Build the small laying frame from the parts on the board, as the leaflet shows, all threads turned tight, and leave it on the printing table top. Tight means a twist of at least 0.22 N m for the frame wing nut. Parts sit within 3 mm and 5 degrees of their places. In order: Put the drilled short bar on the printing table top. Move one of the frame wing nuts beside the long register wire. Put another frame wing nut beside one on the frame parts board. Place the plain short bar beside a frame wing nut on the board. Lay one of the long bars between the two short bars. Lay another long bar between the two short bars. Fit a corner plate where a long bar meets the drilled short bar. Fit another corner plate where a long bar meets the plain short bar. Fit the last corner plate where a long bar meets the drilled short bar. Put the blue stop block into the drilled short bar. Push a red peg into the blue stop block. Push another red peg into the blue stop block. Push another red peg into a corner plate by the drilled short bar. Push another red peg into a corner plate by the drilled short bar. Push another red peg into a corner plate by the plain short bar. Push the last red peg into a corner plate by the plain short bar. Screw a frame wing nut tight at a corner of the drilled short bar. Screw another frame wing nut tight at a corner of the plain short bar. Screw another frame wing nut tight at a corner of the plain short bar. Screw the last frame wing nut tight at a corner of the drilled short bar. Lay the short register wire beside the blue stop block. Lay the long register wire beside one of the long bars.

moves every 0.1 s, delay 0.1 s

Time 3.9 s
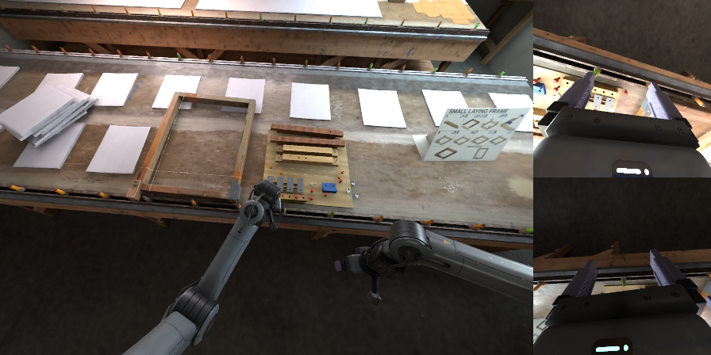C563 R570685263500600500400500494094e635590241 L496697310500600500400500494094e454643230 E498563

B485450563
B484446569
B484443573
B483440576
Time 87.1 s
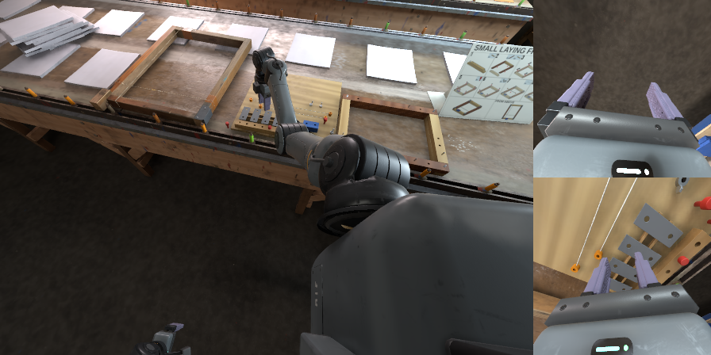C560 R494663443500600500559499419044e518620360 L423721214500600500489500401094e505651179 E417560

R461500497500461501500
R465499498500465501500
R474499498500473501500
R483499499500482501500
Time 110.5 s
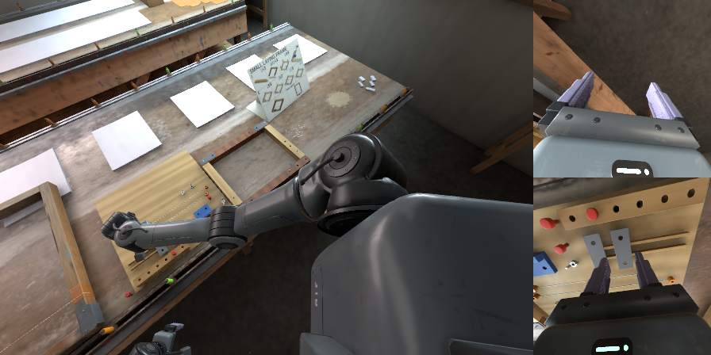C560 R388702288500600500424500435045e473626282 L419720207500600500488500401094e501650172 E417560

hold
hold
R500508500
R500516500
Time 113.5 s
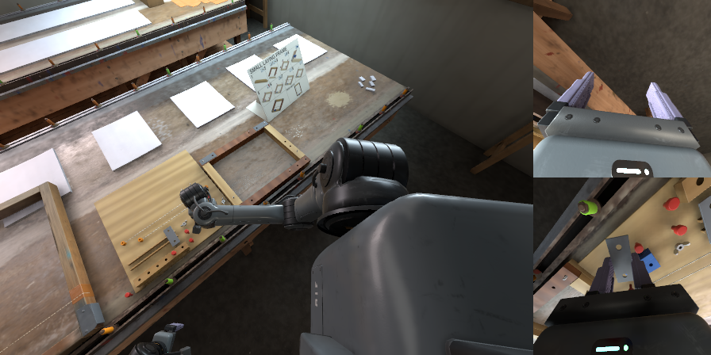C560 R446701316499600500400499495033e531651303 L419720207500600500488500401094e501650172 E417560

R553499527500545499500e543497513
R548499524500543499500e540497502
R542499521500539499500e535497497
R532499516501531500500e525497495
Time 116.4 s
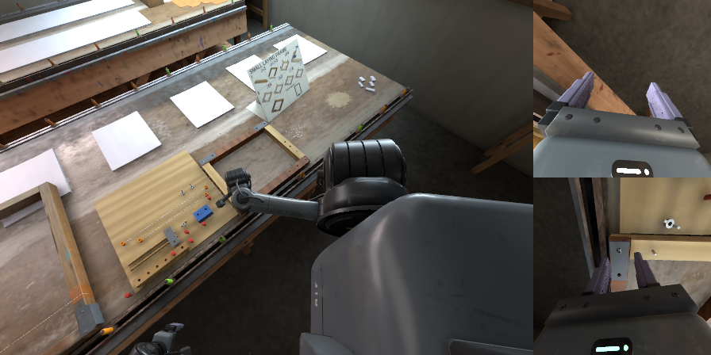C560 R470702328500600500412500548045e547651299 L419720207500600500488500401094e501650172 E417560

R475499489500458500500
R475500490500458500500
R476500489500458500500
R476500489500458500500
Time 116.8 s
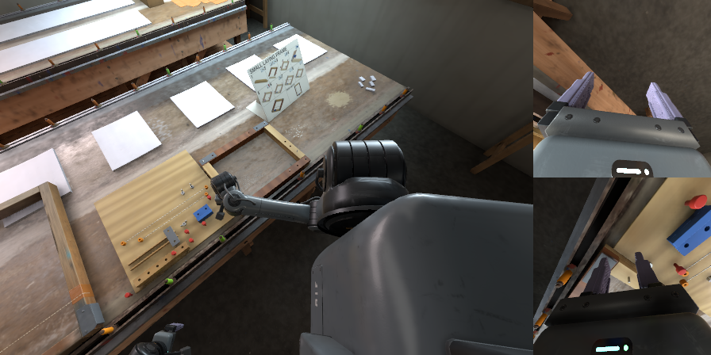C560 R459702324500600500401500485045e540652297 L419720207500600500488500401094e501650172 E417560

R476500489500458501500
R476500489500457501500
R476500489500457500500
R476500490500458500500
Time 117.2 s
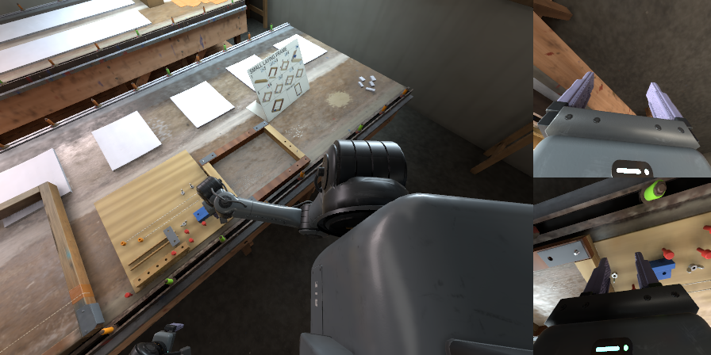C560 R447702318500600500437500422045e533652294 L419720207500600500488500401094e501650172 E417560

R475499490500458500500
R476499489500458500500
R476500489500458500500
R476500490499458500500
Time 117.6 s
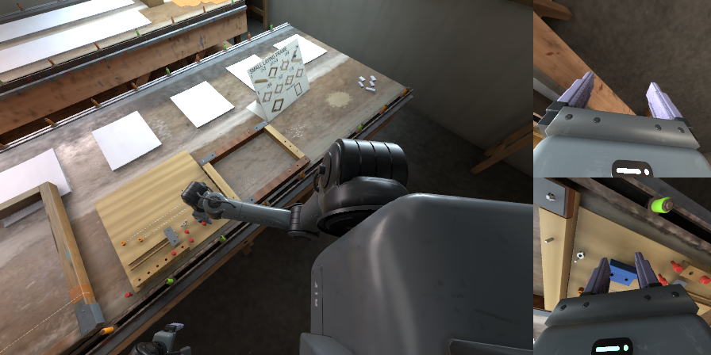C560 R438702314500600500490500401045e524652292 L419720207500600500488500401094e501650172 E417560

R476500490499457500500
R475500489500457501500
R475500489500458501500
R476499489500458500500
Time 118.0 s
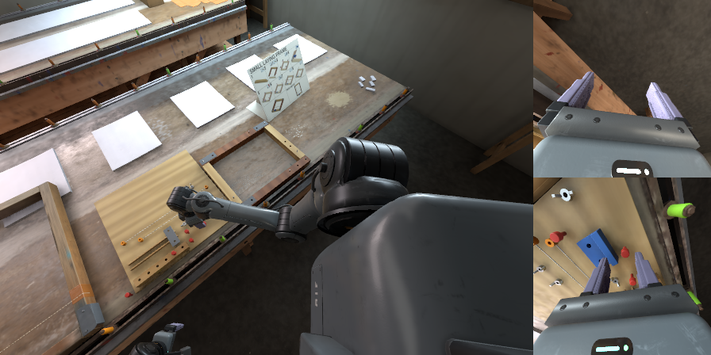C560 R427702309500600500553500415045e514650291 L419720207500600500488500401094e501650172 E417560

R476499490500458500500
R476500490500458501500
R476500489500458501500
R476500489500458500500
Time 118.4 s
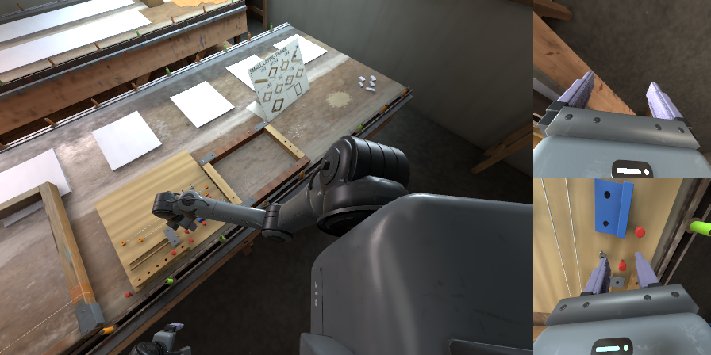C560 R416702305500600500594500465045e504646292 L419720207500600500488500401094e501650172 E417560

R475499490500458500500
R475499490500458500500
R477500490500459500500
R478500490500461500500e476484506
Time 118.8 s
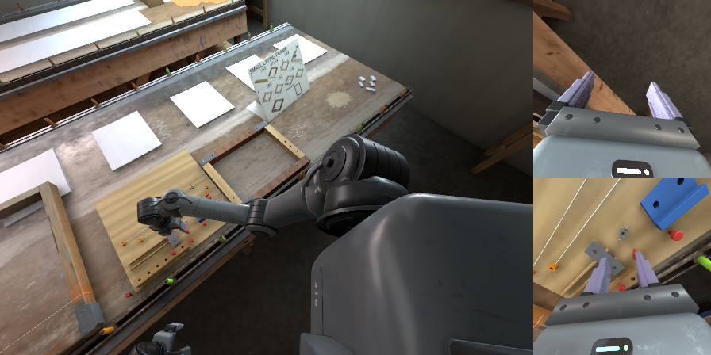C560 R404702299500600500593500537045e491640295 L419720207500600500488500401094e501650172 E417560

R483500492499470500500e481487504
R489500494499480500500
R495500498500490501500
R499499500500497501500
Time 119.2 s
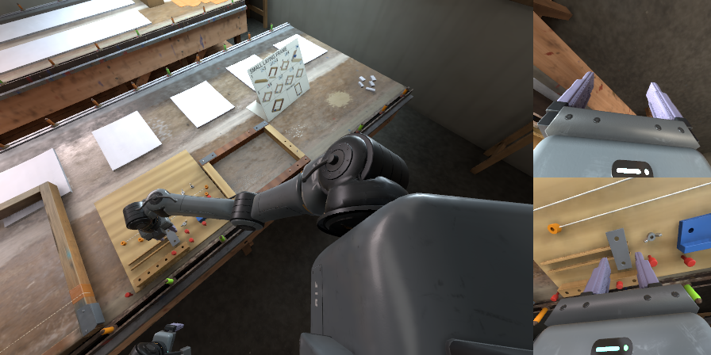C561 R401704299500600500576500564045e487638299 L421722209500600500488500401094e503652174 E417560

R500500500
hold
R499501500
R500508501
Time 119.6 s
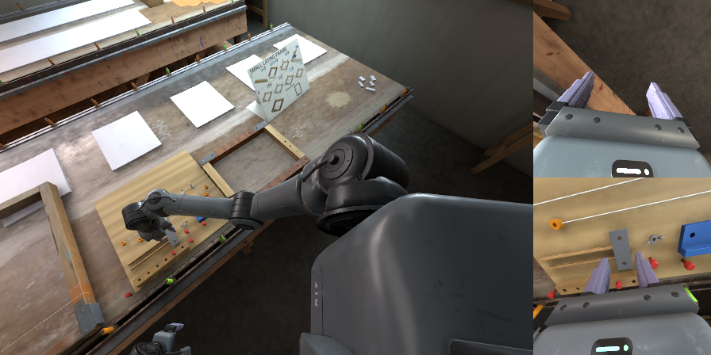C560 R398702297499600500576501565045e485635297 L419719207500600500488500401094e501650172 E417560

R500515501
R500518501
R500517500
R500514500
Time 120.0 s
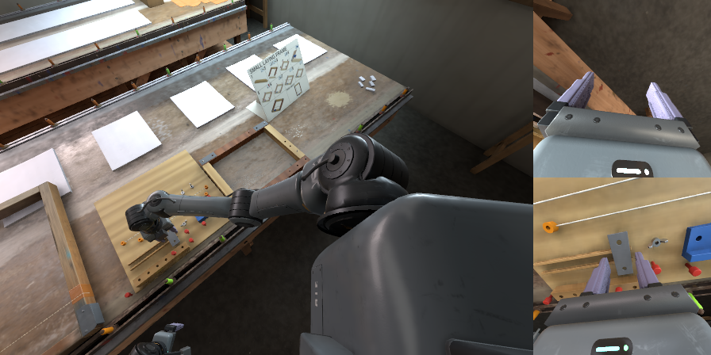C560 R398709297500600500576500565045e484634299 L419719207500600500488500401094e501650172 E417560

R500509500500500499500
R500504500
R499501499500500500475
R500501499
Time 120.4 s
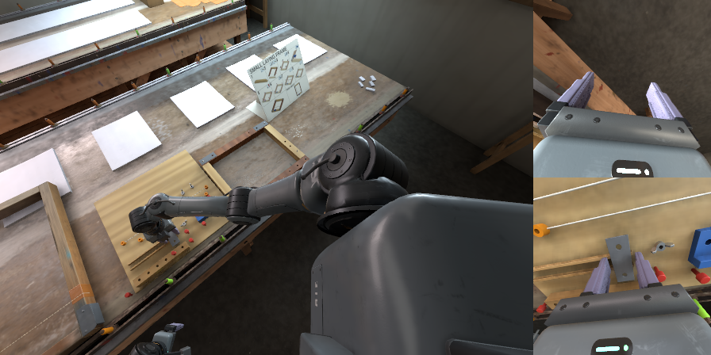C560 R398712297500600500576500565045e482633299 L419719207500600500488500401094e501650172 E417560

hold
hold
hold
hold
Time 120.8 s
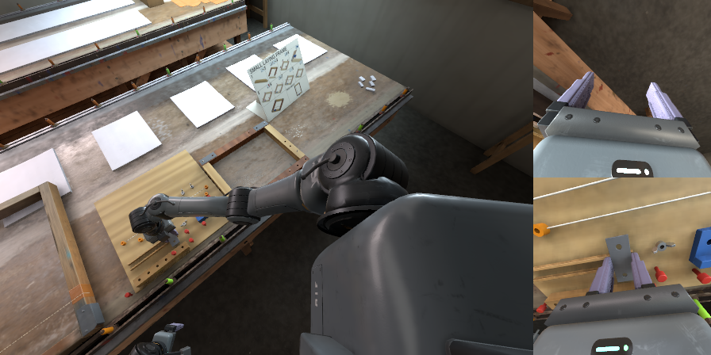C560 R398712297500600500576500565033e482633299 L419719207500600500488500401094e501650172 E417560

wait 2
R503488502500501500500
R507476504500504500500
R519472512500513500500
R533475521500522500500
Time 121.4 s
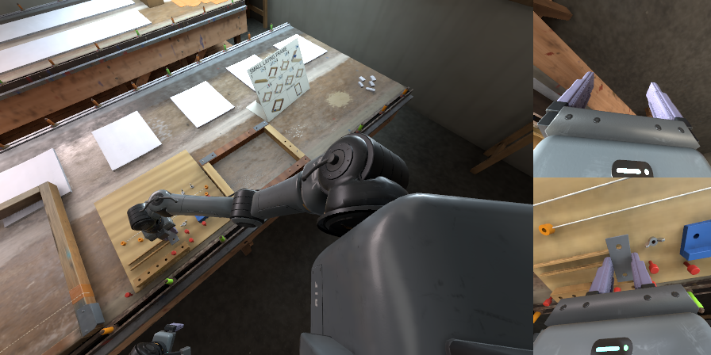C560 R402704299500600500581500558033e489638297 L419719207500600500488500401094e501650172 E417560

R546485529500528500500
R553495533500531499500
R555499534500531499500
R554500534500530499500
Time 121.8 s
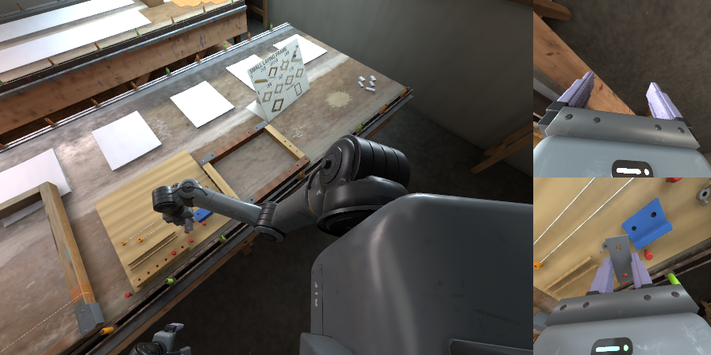C560 R424699313499600499599501517033e508648290 L419719207500600500488500401094e501650172 E417560

R553501533500529499500
R553501533500527499500
R554500533501524499500
R553500534501522500500
